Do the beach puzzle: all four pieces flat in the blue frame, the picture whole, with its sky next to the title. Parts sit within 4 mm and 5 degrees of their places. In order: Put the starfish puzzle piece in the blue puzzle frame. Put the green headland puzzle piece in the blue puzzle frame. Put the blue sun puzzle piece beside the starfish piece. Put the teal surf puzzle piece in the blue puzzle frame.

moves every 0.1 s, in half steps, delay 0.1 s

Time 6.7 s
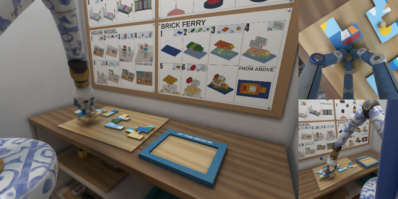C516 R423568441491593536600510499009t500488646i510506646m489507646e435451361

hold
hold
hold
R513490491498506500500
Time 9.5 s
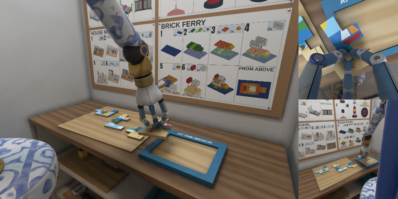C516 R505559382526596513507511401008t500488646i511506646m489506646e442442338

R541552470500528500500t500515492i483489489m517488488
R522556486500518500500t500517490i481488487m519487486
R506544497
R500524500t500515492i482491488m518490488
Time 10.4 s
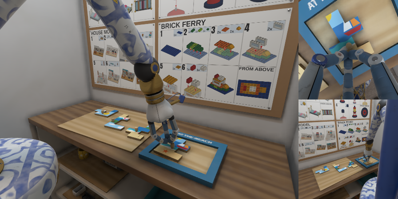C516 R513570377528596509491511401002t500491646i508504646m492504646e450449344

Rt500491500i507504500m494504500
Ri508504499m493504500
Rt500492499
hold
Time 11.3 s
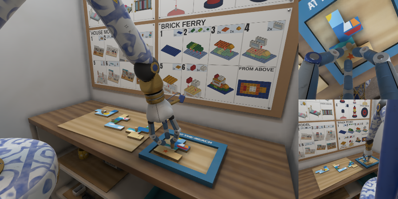C516 R513570377528596509491511401020t500482646i516509646m485509647e449449344

R500462500512500485500
R508472501516500485500
R520488502515500491500
R524506502508500499500
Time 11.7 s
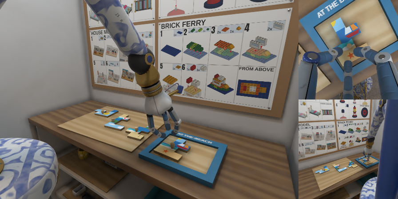C516 R513562377535593515492519402024t500480646i517510646m483510647e445444340

R516516504501500506500
R506516505
hold
hold
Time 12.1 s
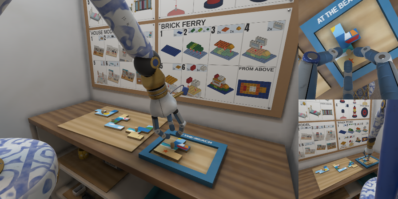C516 R517564378533593517492521403024t500480646i517510646m483510647e449446338

hold
R500512498
R500524498
R500536500500498502500
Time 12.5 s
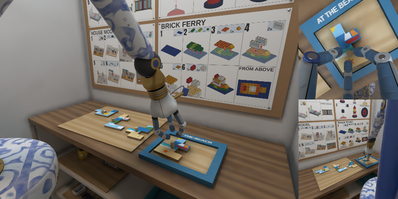C516 R517565378533593518492521403024t500480646i517510646m483510647e450447338

R500542500t500502500i498499500m503499500
R500538500t500504500i496498500m505498500
R500528500t500504500m505497500
R500514500t500504500i496497500m505497500
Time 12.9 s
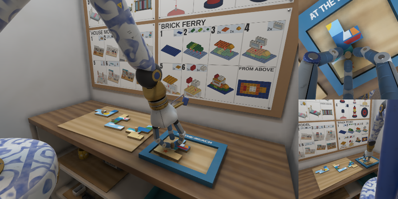C516 R517573378532593518493521402021t500481646i516509646m485509647e454451341

Rt500504500i496497500m505497500
Rt500504500i496497500m505497499
Rt500501500i496497500m501499499
Rt500506497i492496496m508495495
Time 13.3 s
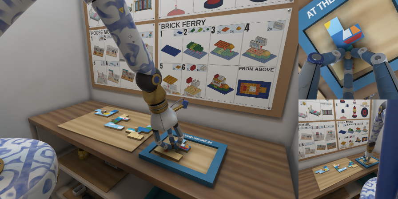C516 R517575378532593518493521403012t500485647i512507647m489506647e455452341

Rt500512494i485491490m516491490
Rt500512493m516491490
R500498500m515492491
R500486500t500511494
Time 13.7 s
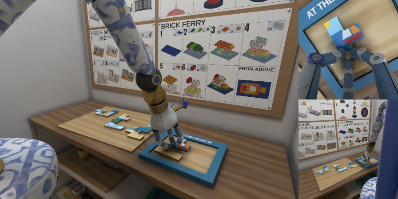C516 R517575378532593518493521403009t500486646i511506646m491505646e455452341

R500472500m514492492
R500460498
R500452500
R500456500
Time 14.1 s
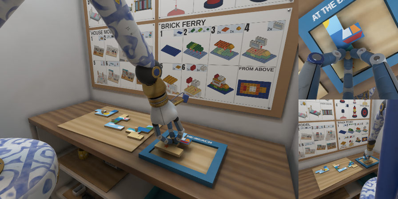C516 R517570378532593518493521403008t500486646i511506646m491505646e453449340

R500466500
R502482500
hold
hold
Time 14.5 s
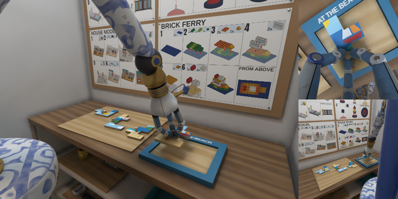C516 R517563378532593518493521403008t500486646i511506646m491505646e449446337

hold
R498492498498500504500
R494486497495498508500
R484480494495494512500
R475486491495492512500e498492478
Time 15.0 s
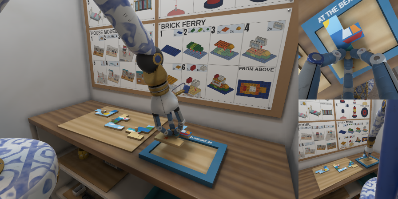C516 R517562377530594517493520402008t500486646i511506646m491505646e449445337

R479516494497492506500t500512494i485490490m514491491
R488548497t500511495i486491491m513492492
R496554500500498502500
R498538500t500512494i485490490m514492491
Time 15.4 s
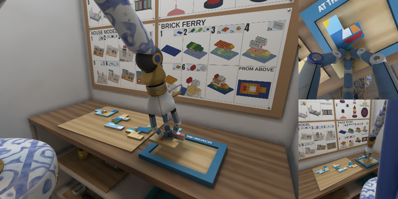C516 R512565376524596516497517402008t500486646i511506646m491505646e451446335

R500518498t500511495i486491491m513492492
hold
R500500500
hold
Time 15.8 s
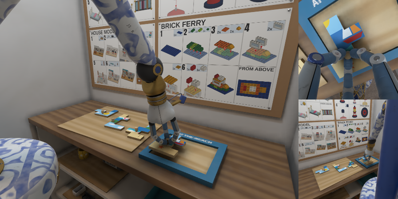C516 R512570376524596516497517401008t500486646i511506646m491505646e453449337

hold
R500504498500498498500
R500510498500496498500
R502510498
R502508500
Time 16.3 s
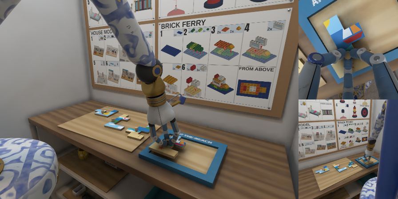C516 R512571376524596516498517401008t500486646i511506646m491505646e454449337

R500508500
R498512500
R498512498
R498510500
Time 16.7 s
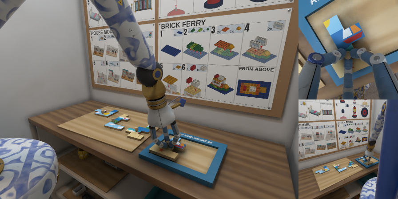C516 R513573376524596516499517401008t500486646i511506646m491505646e455450337

R500508500t500511494i487490490m513493492
R500508500
R500506500
hold
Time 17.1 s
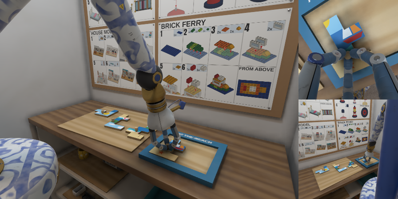C516 R513575376524596516499517401008t500486646i511506646m491505646e456451338

hold
Rt500506498i493495496m506496497
Rt500500501i499500500m500500501
Rt500499500i501500500m499501500
Rt500498500i501501500m498501500
Rt500498499i501501499m498501499
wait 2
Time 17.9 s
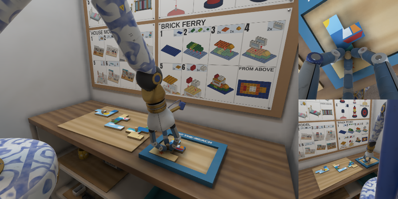C516 R512576376524596516499517401014t500483646i513507646m489506646e456451338

Rt500501500
R500490500t500499500i503501500m497501500
R500470500502498498500
R493448505502496496500t500498500i503502501m495503501
R482430516505494490500t500498500
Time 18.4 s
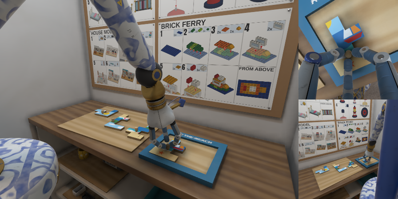C516 R512572376525595517500518402018t500482646i515508645m486507646e455450337

R462436538505492486500
R440458558505490486500
R428484573503488486500t500499500i501501500m499501500
R424496579501488488500
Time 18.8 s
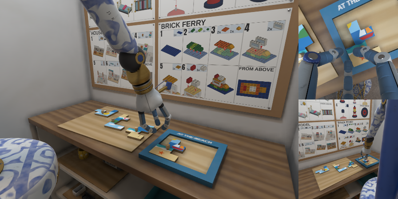C516 R505561383531592522506521402022t500481646i516509646m483509646e443442337

R422500581497490492500
R424500581495490493500
R425502581490490497500e442510556
R425502581486490501500
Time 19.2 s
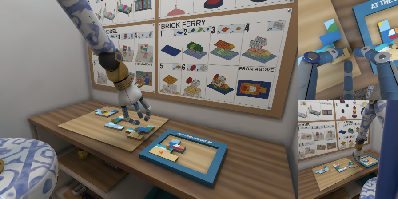C516 R490560400536590524515519403024t500480646i517510646m483510646e428442351

R425500581479490504500
R423500583477492510500
R425500581475492514500
R429502581470492515500
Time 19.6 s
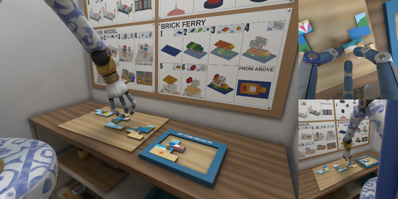C516 R474560417532594514521507403024t500480646i517510646m483510646e420445361

R432508580470492517500
R438520572472492517500
R452526555476494516500
R464524539483496512500
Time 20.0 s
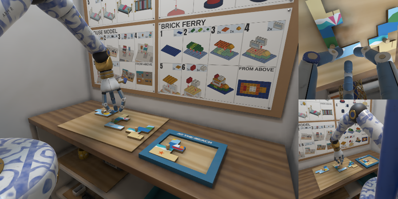C516 R459562433520598495527490404024t500480646i517510646m483510646e420457374

R479516524491498507500
R491508509
hold
R500500500
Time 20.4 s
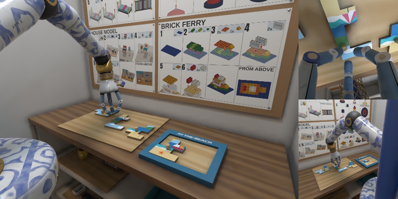C516 R454566439515598487530483406024t500480646i517510646m483510646e421465380

hold
R500506500
R500516500
R498528502500500502500
R498536502e511518509
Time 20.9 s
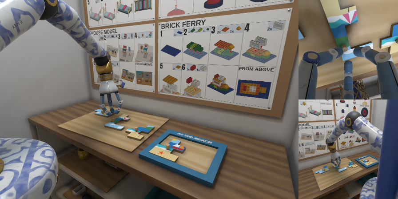C516 R454567439515598487530483406024t500480646i517510646m483510646e421465381

R498536500t500504500i496498500m504498500
R500530498
R500520500m504498500
R500508500t500504500i496498500m504497500
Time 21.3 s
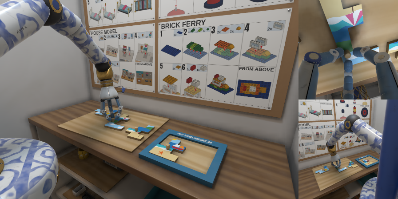C516 R453575439514598487530483406019t500483646i515509646m485509647e422469383

Ri496498500m504497500
Rt500504500i496498500m504497500
Rt500499500i496497500m500500499
Rt500502499i497498498m505497497
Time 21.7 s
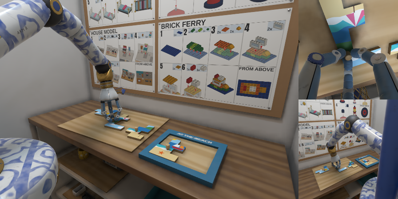C516 R453576439514598487530483406011t500486646i511507647m488507647e422469383

Rt500508496i489493493m513493492
Rt500512494i486492490m517491490
R500492500t500512494m515491491
R500480500i487493492
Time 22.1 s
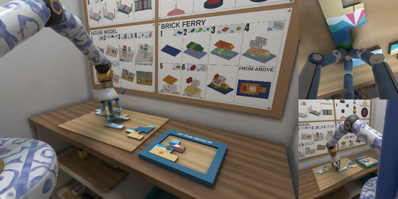C516 R453576439514598487530483406008t500487646i510506646m490506646e422469383

R500466500
R500454500
R500454500m514491492
R500460500
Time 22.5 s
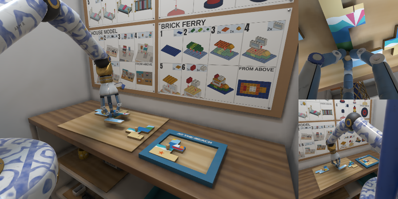C516 R453570439514598487530484406008t500487646i510505645m490506646e422466381

R500474500
hold
hold
hold
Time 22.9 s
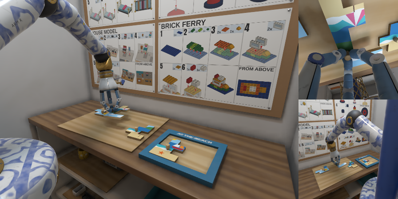C516 R453564439514598487530484406008t500487646i510505645m490506646e421464379

R511494493500492500500
R520488486500484500500
R530482479502476502500
R535480475502468504500
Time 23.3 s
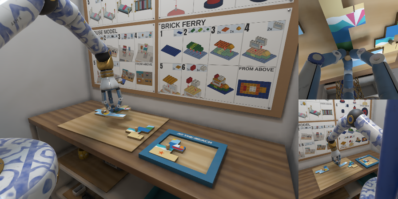C516 R456562437515598488537484409008t500487646i510505645m490506646e422462378

R541482470502464504500t500512494m514490491
R541486470502462504500t500514492i485491490m516489489
R541490470502462504500t500516492i483490489m518488488
R543494470500462504500t500516491i482490488m519487487
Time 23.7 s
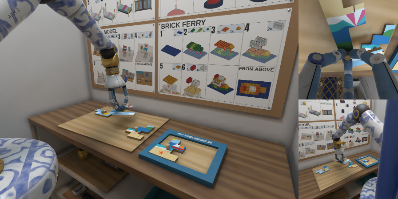C516 R464559431514599493560486421008t500487646i510505645m490506646e427457372

R543496468500462504500
R543498468500460504500
R545498468500460504500
R545498470500462504500
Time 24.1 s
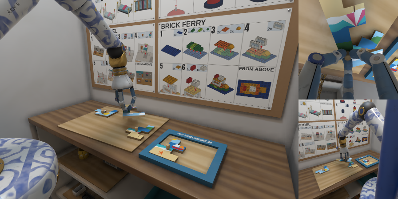C516 R473559425513599497580488441008t500487646i510505645m490506646e433454366

R543500470500462504500
R543500470500462502500
R543498468500462502500
R545498468500460500500
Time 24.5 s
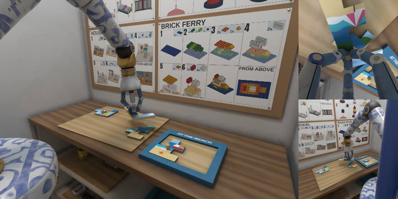C516 R482559419511599500593490466008t500487646i510505645m490506646e440453360

R543498468502460500500
R543500470500462500500
R543500470500462500500
R545500470500462500500
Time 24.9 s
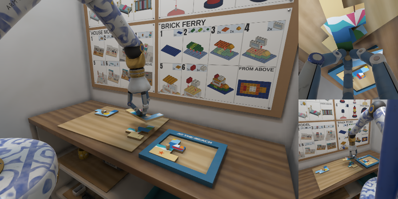C516 R492559412510599503599490493008t500487646i510505645m490506646e446452354

R545498468500462500500
R543498468500460500500e536506463
R543500468500460500500
R545500468502462500500
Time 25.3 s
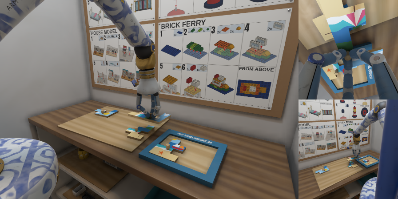C516 R501558405509599505597490522008t500487646i510505645m490506646e452453348

R543498470502462500500
R545498470500462500500
R545500468500460500500
R545500470500460500500
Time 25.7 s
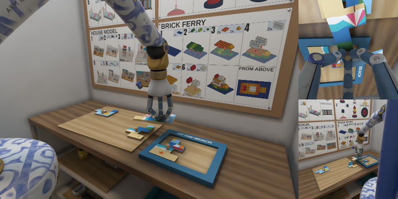C516 R510558399507599508588490547008t500487646i510505645m490506646e459455341

R545498468500462498500
R543500468500462498500
R543500470500462500500
R545500468500462500500
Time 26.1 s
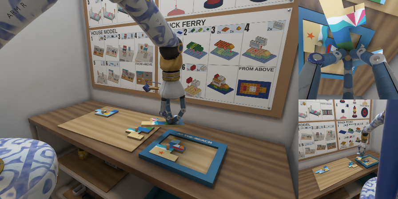C516 R518558393505599509573490568008t500487646i510505645m490506646e465458335

R545498470500462500500t500517490i483489488m518486487
R543498470500462500500
R545500468500462498500
R545500468500460498500
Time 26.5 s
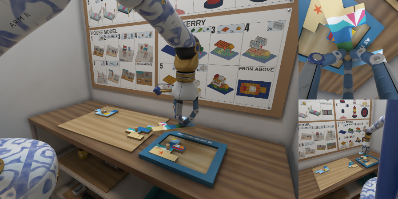C516 R528558386502599510548490587008t500487646i510505645m490505646e471464330

R545500468500460500500
R545500470500462500500
R545500470500462498500
R545500468500462498500
